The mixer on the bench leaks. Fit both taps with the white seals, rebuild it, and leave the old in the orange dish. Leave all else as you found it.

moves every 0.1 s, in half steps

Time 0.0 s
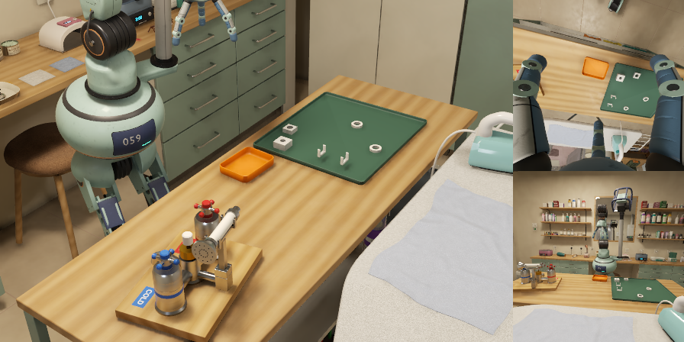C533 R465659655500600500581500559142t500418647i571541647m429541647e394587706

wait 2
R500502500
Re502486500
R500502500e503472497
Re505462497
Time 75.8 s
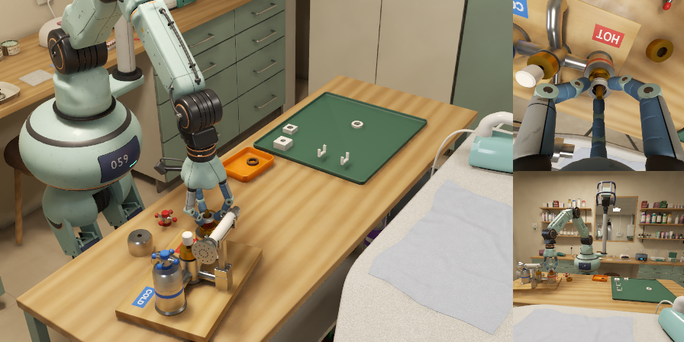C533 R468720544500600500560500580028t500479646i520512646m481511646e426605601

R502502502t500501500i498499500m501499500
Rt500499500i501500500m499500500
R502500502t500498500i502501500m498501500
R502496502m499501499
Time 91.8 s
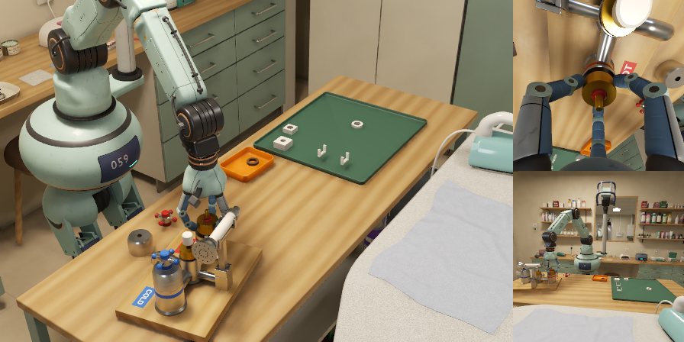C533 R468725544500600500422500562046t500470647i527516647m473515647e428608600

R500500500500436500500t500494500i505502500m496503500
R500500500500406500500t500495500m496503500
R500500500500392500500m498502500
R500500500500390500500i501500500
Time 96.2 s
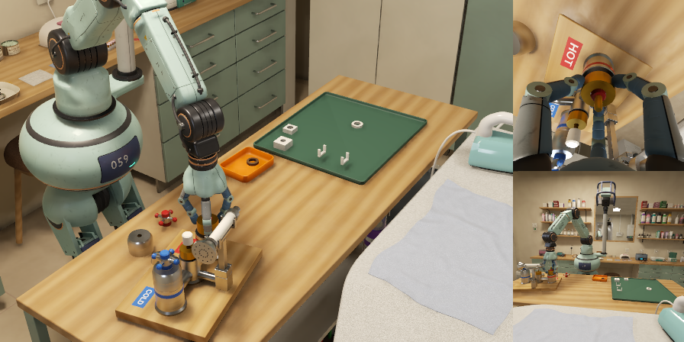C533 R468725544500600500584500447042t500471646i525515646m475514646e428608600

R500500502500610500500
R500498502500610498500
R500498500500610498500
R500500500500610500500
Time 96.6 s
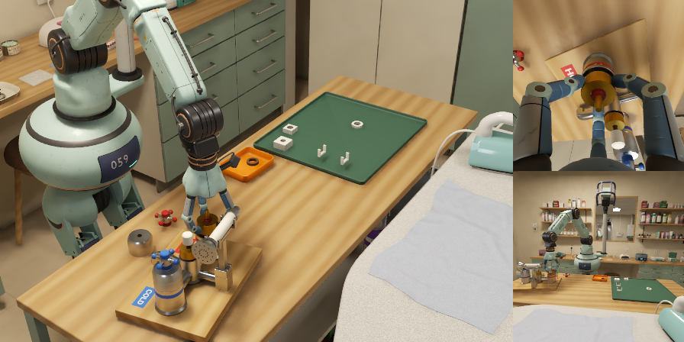C533 R468725544500600500517500402042t500471646i525515646m475514646e427608600

R500500502502608500500
R500498502500610500500
R500498500500610500500i487490494
R500500502500612500500
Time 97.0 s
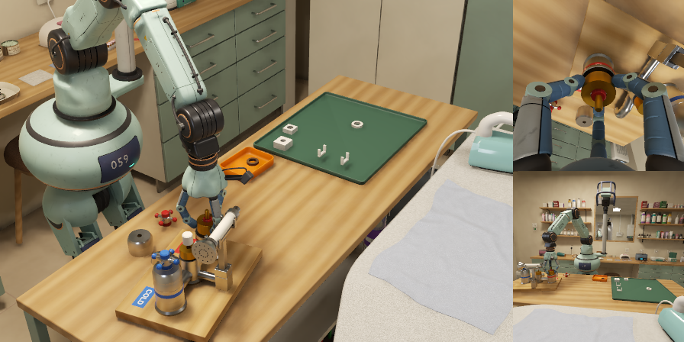C533 R468725544500600500439500421042t500471646i525514646m475515646e428608600

R500500500500612500500
R500498500500612500500
R500498500500610498500
R502500500500610500500i486491494m511491495
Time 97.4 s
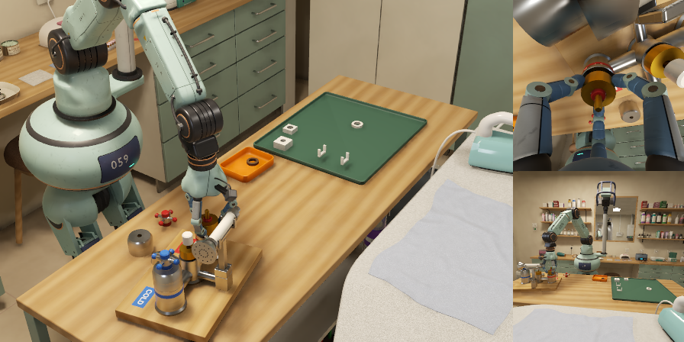C533 R468725544500600500400500492042t500471646i526514646m476515646e427608600

R502500500500610500500
R500498500500608500500
R500498500500592500500
R500500500500568500500
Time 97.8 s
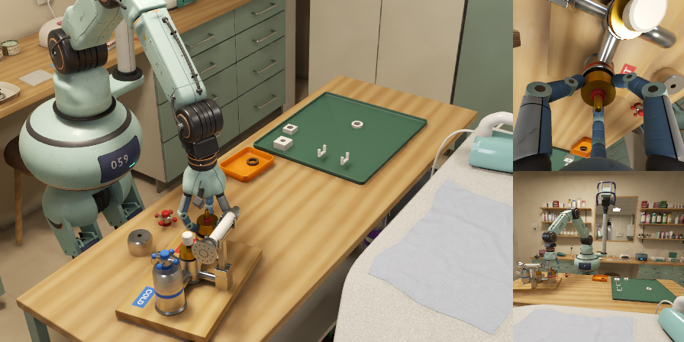C533 R468725544500600500420500561042t500471646i526514646m475514646e427608599

R500500500500538500500
R500498500500514500500
hold
hold
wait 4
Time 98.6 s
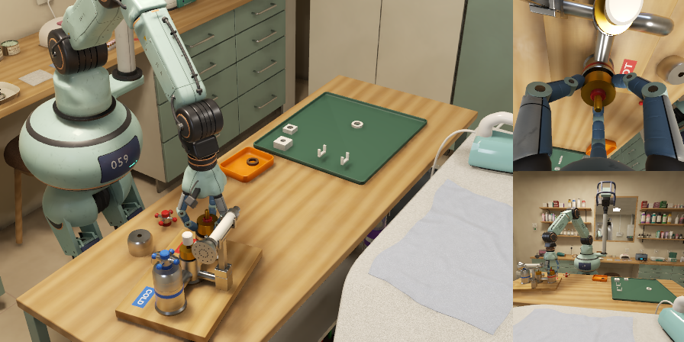C533 R468725544500600500428500569042t500470646i525514646m475514646e427608600

R500498500500498500500t500505499i493495498m506496498
R500498500500494500500t500501500i499500500m501500500
R500498500500484500500t500498500i502501500m498501500
R500498500500468500500t500496500i504502500m497502500
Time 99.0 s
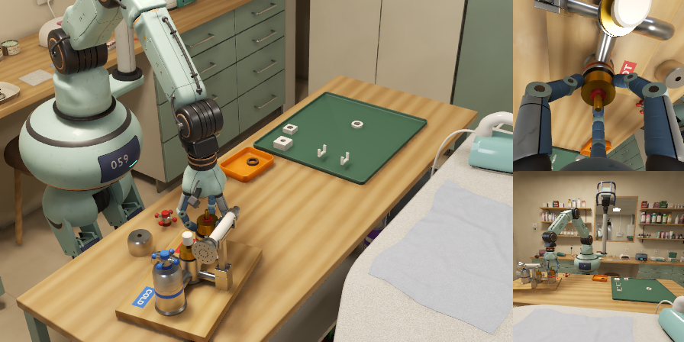C533 R468725544500600500422500562046t500469646i527516647m473515647e427608600

R500498500500436500500m497502500
R500500500500406500500
R500500500500392500500i502501500m498502500
R500500500500390500500t500499500m498501500
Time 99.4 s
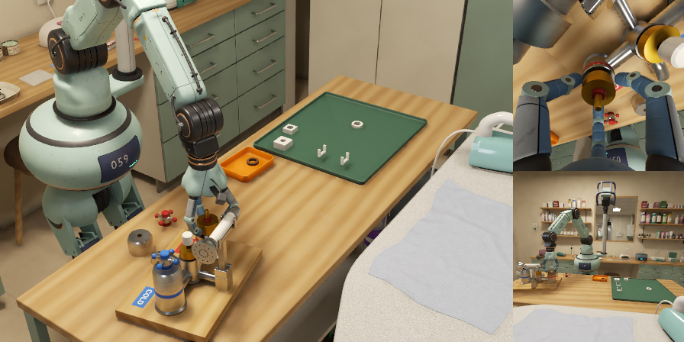C533 R468725544500600500400500497052t500466646i530517647m471517647e427608600

R500500500500390500500m498501500
R500500500500390500500t500499500
R500500500500390500500
R500500500500390500500
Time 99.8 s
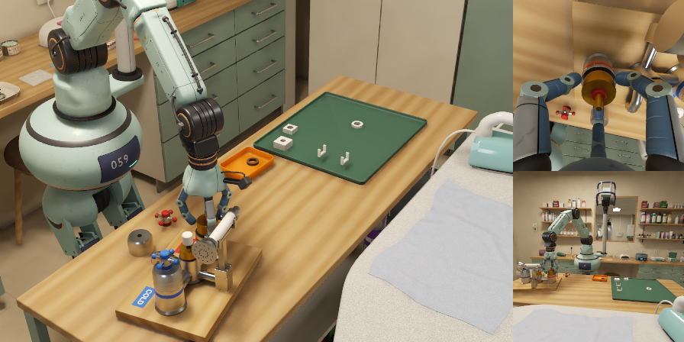C533 R468725544500600500435500424054t500465647i531517647m469517647e427608600

R500500500500388500500
R500500500500390500500
R500500500500392500500
R500500500500390500500
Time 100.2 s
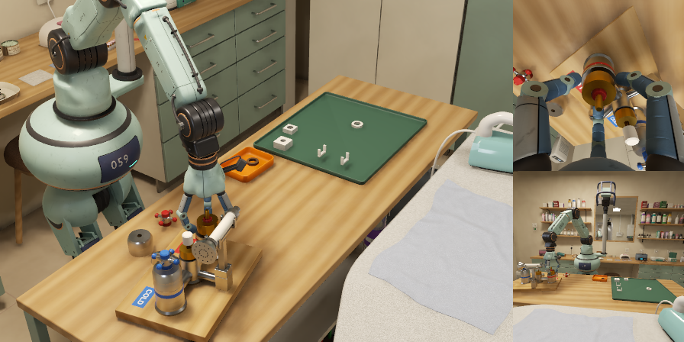C533 R468725544500600500513500401054t500465647i531517647m469517647e428608600

R500500500500388500500
R500500500500390500500
R500500500500392500500
R500500500500388500500
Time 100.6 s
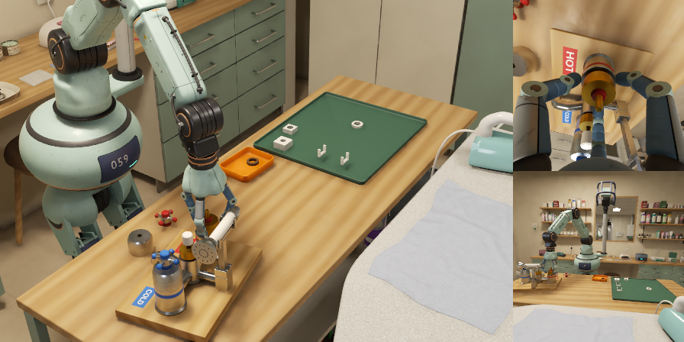C533 R468725544500600500582500442054t500465647i531517647m469517647e427608600

R500500500500388500500
R500500500500390500500
R500500500500390500500
R500500500500390500500
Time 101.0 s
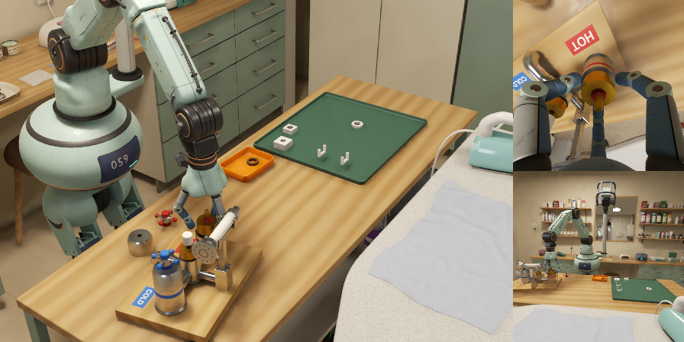C533 R468725544500600500597500523054t500465647i531517647m469517647e427608600

R500500500500390500500
R500500500500390500500
R500500500498388500500
R500500500498390500500t500505500i495497500m505498500
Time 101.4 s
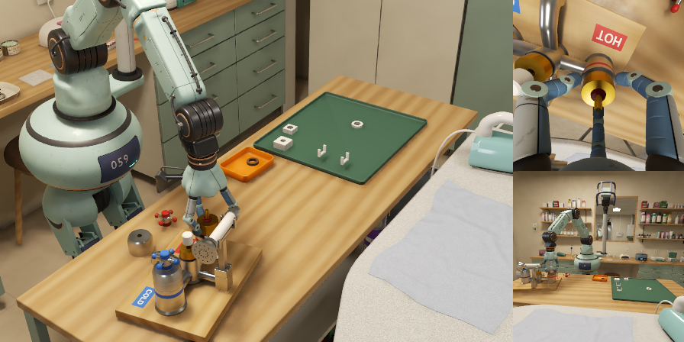C533 R468725544500600500548500588054t500465647i530517647m469517647e427608600

R500500500500392500500
R500500500500392500500t500505500
R500500500500396500500t500505500i495497500m504497500
R500500500500410500500t500500499i499500500m504497500
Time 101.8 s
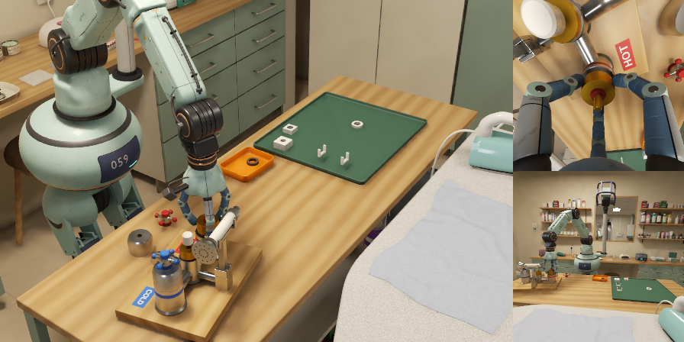C533 R468725544500600500472500596045t500470647i526515647m473515647e427608600

R500500500500452500500t500503499i495497498m504498498
R500500500500496500500t500507497i490494496m510496496
R500500500500528500500t500512497i486491494m515493494
R500500500500550500500t500512496i486491494
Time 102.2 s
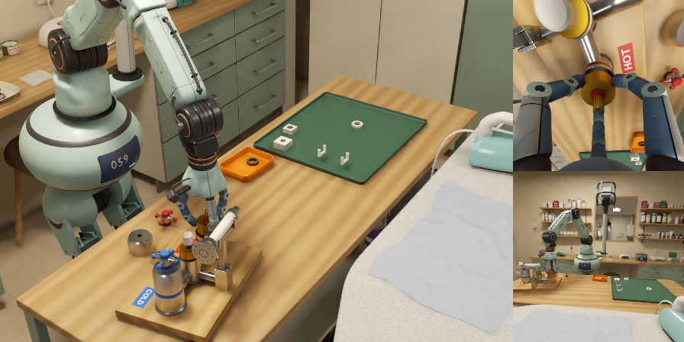C533 R468725544500600500474500597042t500471646i525514647m475515646e427608600

R500500500500578500500t500511497
R500500500500598500500i485492494
R500500500500608500500m513492495
R500500500500610500500i485493494
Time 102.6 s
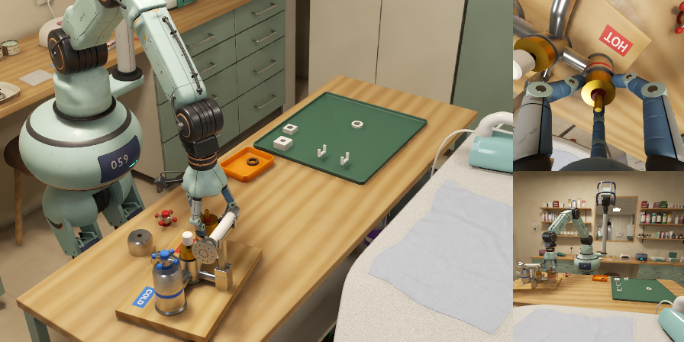C533 R468725544500600500545500589042t500471646i525514647m475515646e427608600

R500500500500608500500
R500500500500612500500
R500500500500610500500
R500500500502610500500
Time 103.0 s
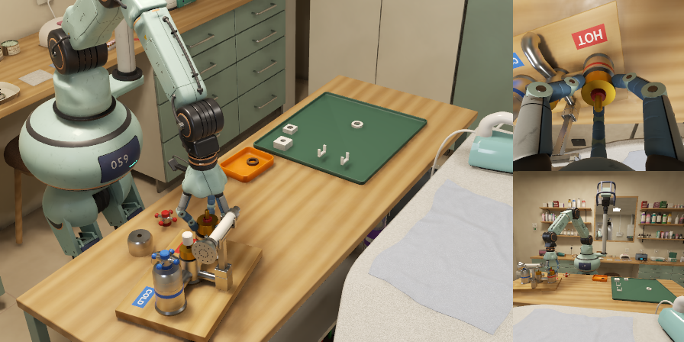C533 R468725544500600500596500526042t500471646i525514647m475515646e428608600

R500500500502610500500
R500500500500610500500
R500500500500610500500
R500500500500610500500
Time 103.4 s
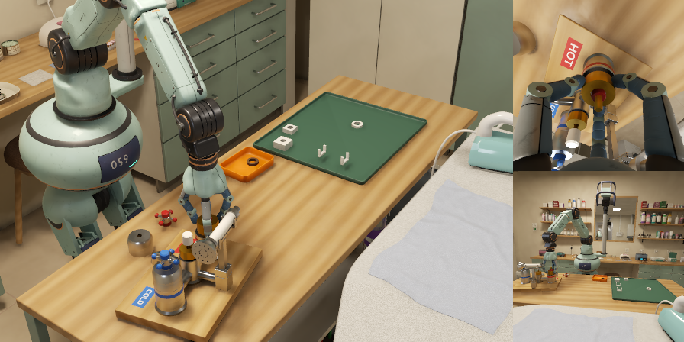C533 R468725544500600500585500447042t500471646i525514647m475515646e428608600

R500500500500612500500
R500500500500610500500
R500500500500610498500
R500500500500612498500
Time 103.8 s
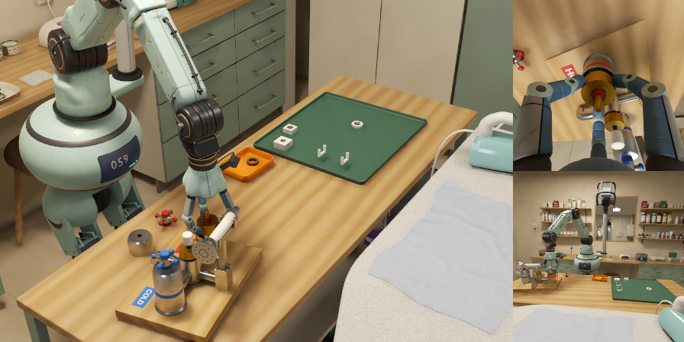C533 R468725544500600500517500402042t500471646i525514647m475515646e428608600

R500500500500610500500
R500500500500610500500
R500500500500612500500
R500500500500612500500
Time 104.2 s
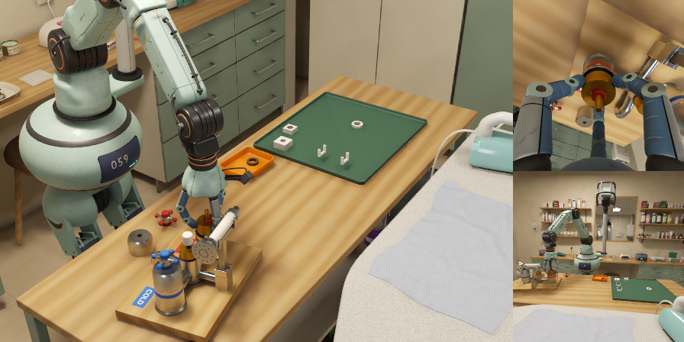C533 R468725544500600500447500415042t500471646i525514647m475515646e428608600

R500500500500610500500
R500500500500608500500
R500500500500612500500
R500500500500612500500
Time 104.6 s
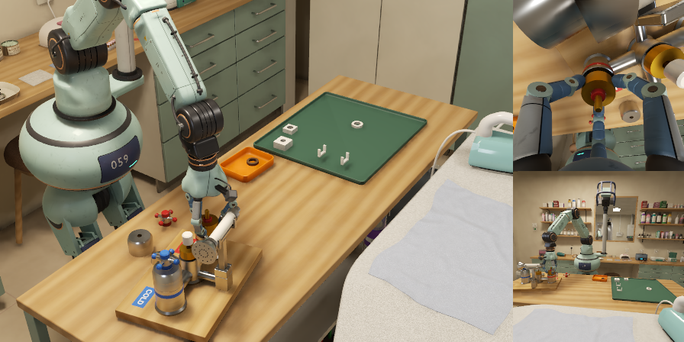C533 R468725544500600500400500492042t500471646i525514647m475515646e428608599

R500500500500610500500
R500500500500608500500
R500500500500592500500
R500500500500568500500
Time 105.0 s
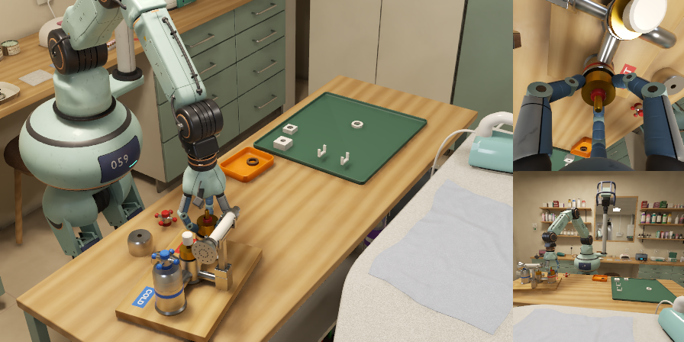C533 R468725544500600500417500556042t500471646i525514647m475515646e427608599

R500500500500538500500
R500500500500514500500
hold
hold
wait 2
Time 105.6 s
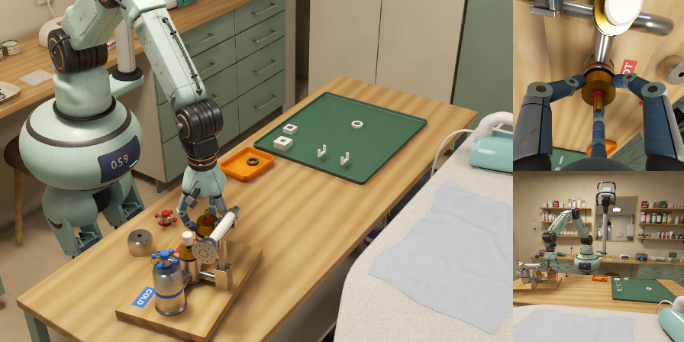C533 R468725544500600500428500569042t500471646i525514647m475515646e427608599

hold
hold
R500502500
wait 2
R500500500500498500500t500508497i489494496m510494496
R500500500500494500500t500503499i496498499m504498499
R500502500500484500500t500499500i501500500m499501500
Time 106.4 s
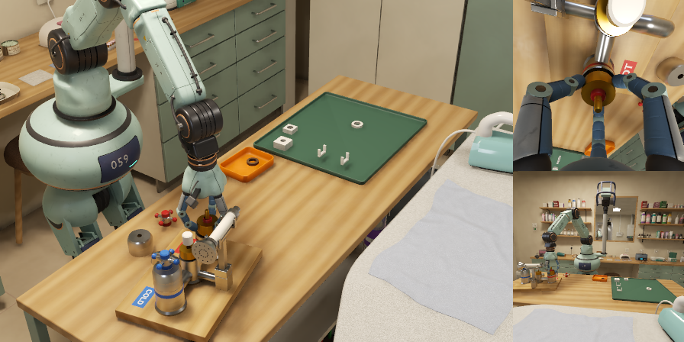C533 R468725544501600500425500567043t500470646i525515647m474515646e427608599

R500502500500468500500t500497500i503501500m498502500
R500500500500440500500t500495500i505502500m496503500
R500500500500416500500
R500500500500406500500i503502500
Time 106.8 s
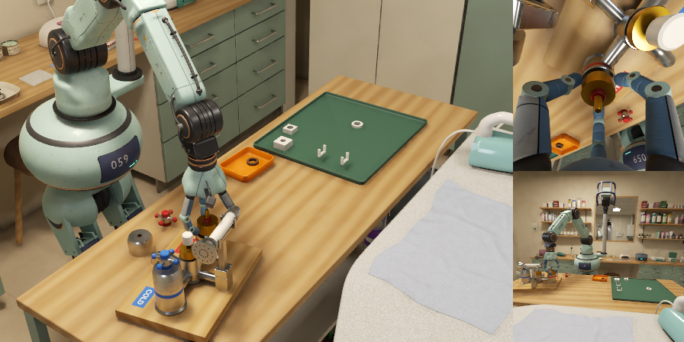C533 R468725544500600500403500522053t500466646i530517647m470518646e427608599

R500500500500402500500m499500500
R500500500498402500500m499500500
R500500500498400500500
R500500500500402500500
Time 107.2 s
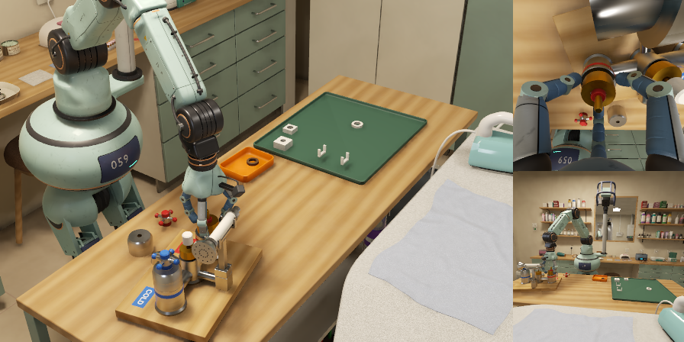C533 R468725544500600499413500450054t500465646i530518647m470518647e428608600

R500500500500402500500t500499500
R500500500500400500500
R500500500500400500500
R500500500500402500500
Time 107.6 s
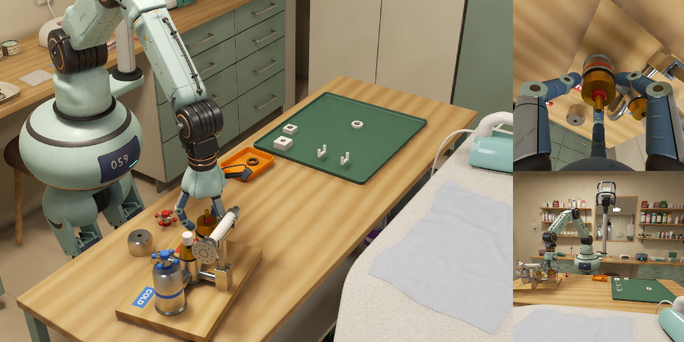C533 R468725544500600500471500404055t500464646i531518647m469518647e427608600

R500500500500404500500
R500500500500402500500
R500500500500402500500t500505500i495497500m504497500
R500500500500402502500
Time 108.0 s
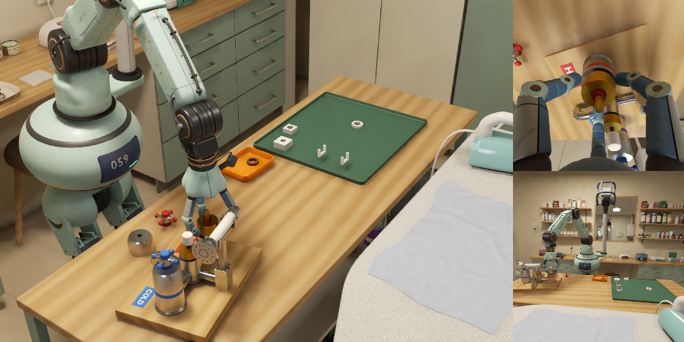C533 R468725544500600500543500410051t500466646i529517647m471517647e427608599

R500500500500402502500
R500500500500404500500t500504500i495497500m504498500
R500500500500412500500t500504500i500499500m504498500
R500500500500448500500t500502500m501500500
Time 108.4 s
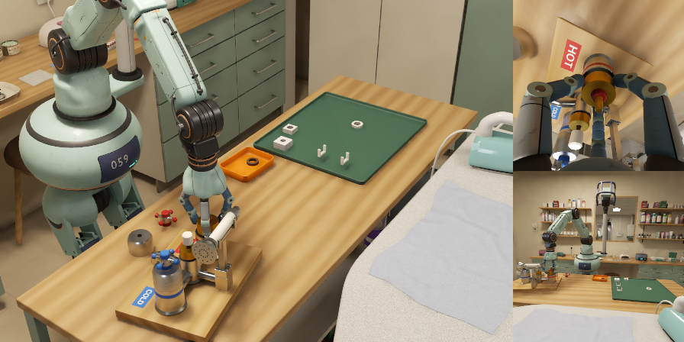C533 R468725544500600500590500455045t500470647i527516647m473515647e428608599

R500500500500482500500t500507497i489493495m510495496
Rt500515494i478487490m520489491
Rt500521491i471483484m528485485
R500498500500502500500m527486486
R500498500500512500500i473484485
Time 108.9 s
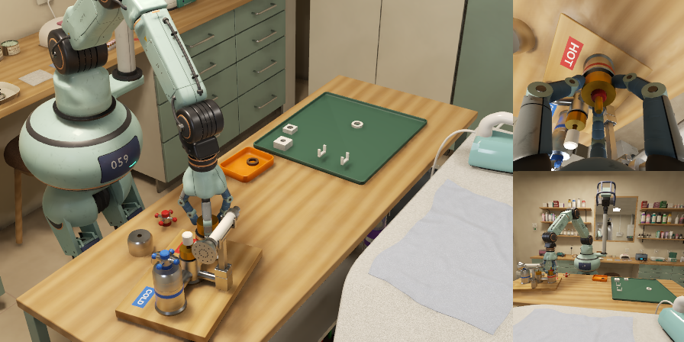C533 R468725544500600500591500458041t500472646i525515646m475514646e428608599

R500498500500526500500
R500498500500546500500
R500498500500566500500
R500498500500578500500
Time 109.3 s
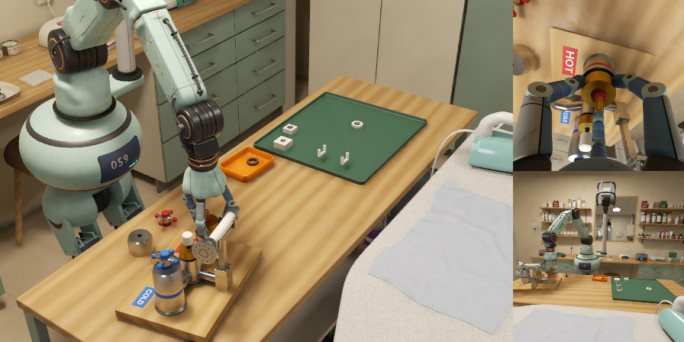C533 R468726544500600500572500430041t500472646i525514646m475514646e428608599

R500500500500582500500
R500500500500584500500
R500498500500584500500
R500498500500586500500
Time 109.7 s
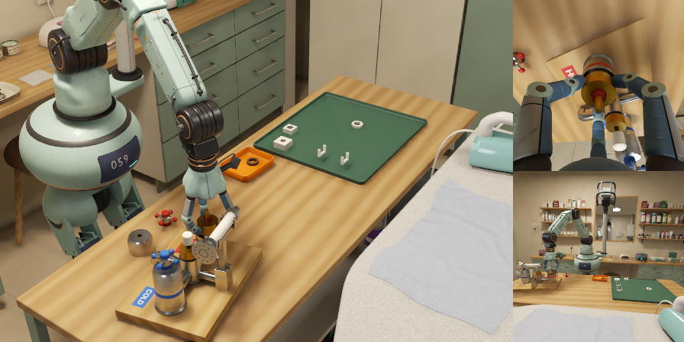C533 R468726544500600500525500403041t500472646i525514646m475514646e428608599

R500500500500584500500
R500500500498578500500
R500498500498570500500
R500498500500562500500
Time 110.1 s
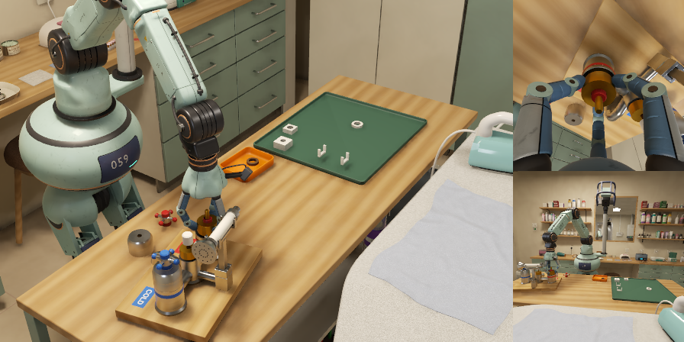C533 R468726544500600500465500406041t500472646i525514646m475514646e428608599

R500500500500554500500
R500498500500552500500
R500498500500552500500
R500500500500552500500
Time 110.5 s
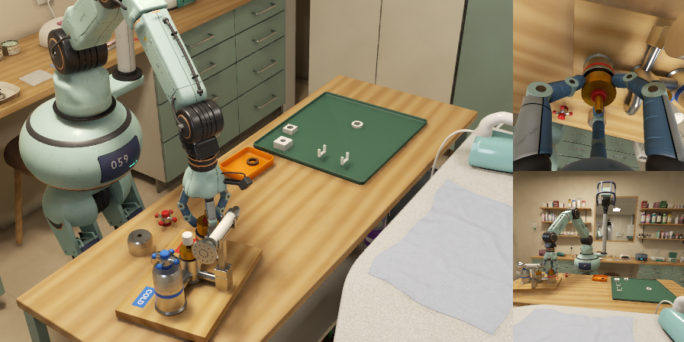C533 R468726544500600500427500432041t500471646i525514646m476514646e428608599

R500498500500550500500
R500498500500550500500
R500498500500550500500i472485485m524485487
R500498500500550500500
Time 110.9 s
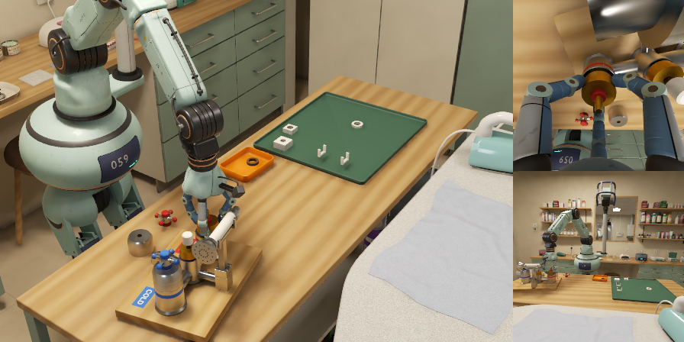C533 R468726544500600500407500464041t500471646i526514646m476515646e428608599

R500498498500552500500
R500498498500552500500
R500498500500548500500i471487485
R500498500500536500500
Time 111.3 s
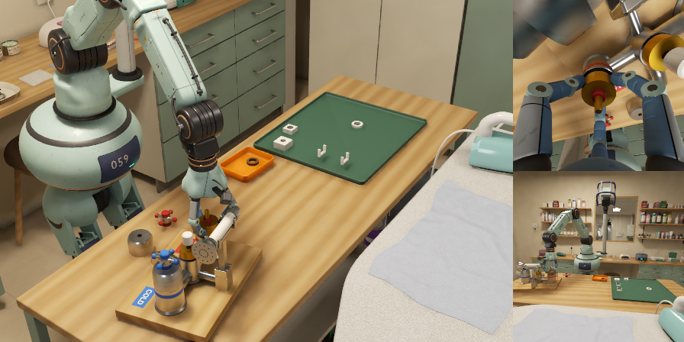C533 R468726544500600500400500500041t500472646i527510646m478517646e428608599

R500498500500526500500i469491485m521480487
R500498500500520500500i468493485m520478486
R500500500500496500500
Ri468495485m519476486
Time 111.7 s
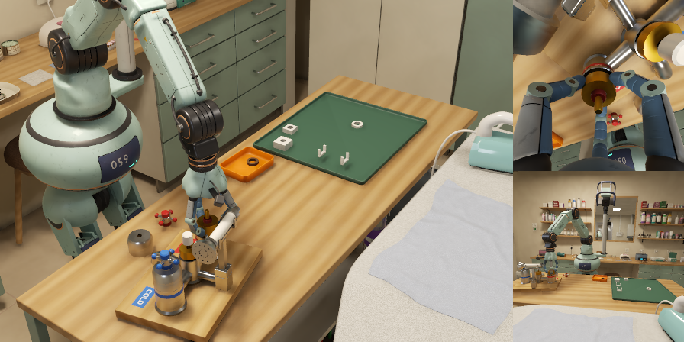C533 R468726544500600500400500510041t500472646i526510646m477518646e428608599

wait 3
Rt500514494i477494491m517484491
Rt500504498i493499498m505495498
Rt500499500i501501500m499501500
Rt500497500i503502500m497501500
Rt500495500i505504500m495502500
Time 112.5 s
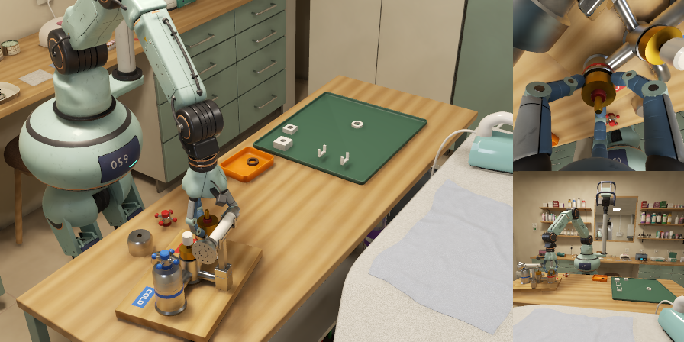C533 R468726544500600500400500508045t500470646i528512646m475519646e428608599

Rt500494500i504505500m494501500
Ri503505500m495500500
Ri501503500
hold
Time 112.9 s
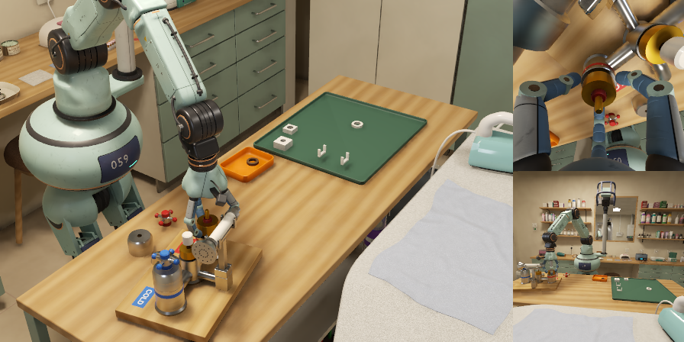C533 R468726544500600500400500508056t500464646i532517646m469519646e428608599

Ri499501500
Rm500499500
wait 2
R500482500
R500462500
R500440500
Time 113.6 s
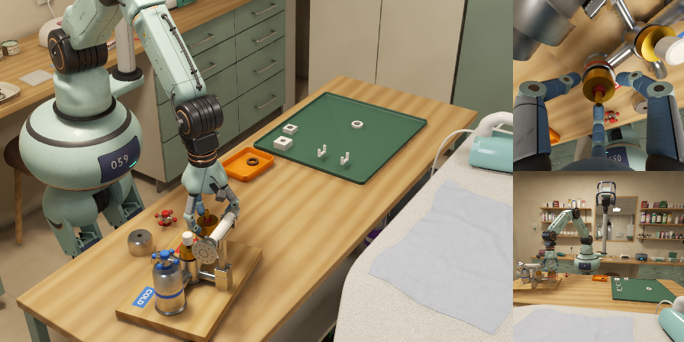C533 R468722544500600500400500508056t500464646i531518646m469518646e427606601

R498430502500498500500t500494500i505503500m495503500
R491440504
R479458507500496502500
R457484511500494502500
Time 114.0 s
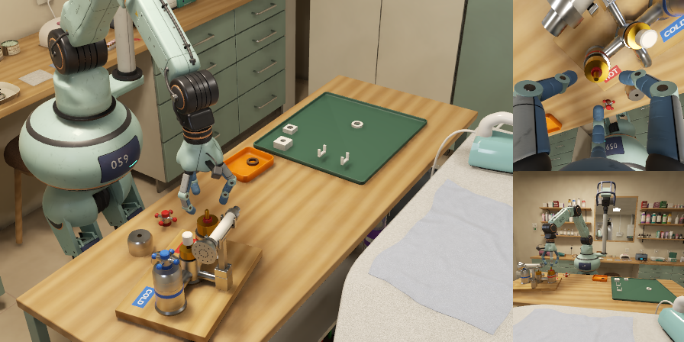C533 R466709545500600500400500506066t500458646i535520646m465520646e423600605

R436502518500494500500
R417510524500494500500
R408512529500494500500
R408518529500494500500
